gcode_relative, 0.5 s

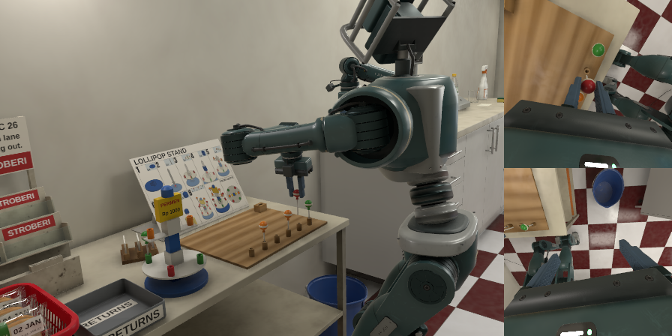R 307 -383 318, 0 0 -100, 0 -100 0, 110. L 370 -60 140, -1 -17 -98, -100 -1 1, 25. Base. Camera -250 1166 565, 52 -82 -24, -85 -53 -6

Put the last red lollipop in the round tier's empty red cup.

T2 G91 G1 X21.8 Y101.0 Z61.9 A0.2 B-0.2 C18.0 S20.9
